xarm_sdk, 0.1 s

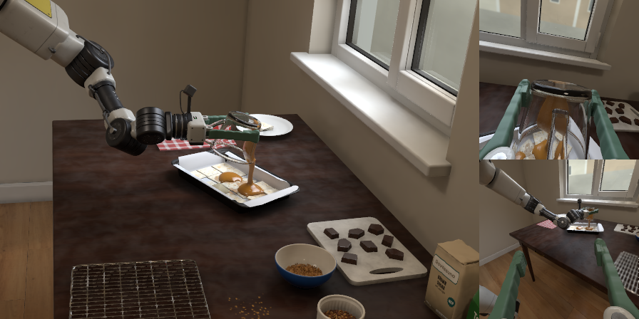R 422 -83 292, 7 98 -17, 99 -5 11, 124. L 739 599 189, 74 67 -3, 67 -74 0, 105. Camera 1495 -806 794, -44 80 -40, 86 51 6
right.set_servo_cartesian([421.7, -82.7, 292.0, 146.3, -78.2, 120.1])
right.set_gripper_position(850)
left.set_servo_cartesian([739.1, 598.6, 188.8, -176.3, -88.2, 38.5])
left.set_gripper_position(720)

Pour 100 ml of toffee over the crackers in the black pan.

right.set_servo_cartesian([421.2, -82.9, 292.2, 146.3, -78.2, 120.1])
left.set_servo_cartesian([737.7, 598.1, 194.8, -191.5, -88.5, 53.2])
left.set_gripper_position(657)
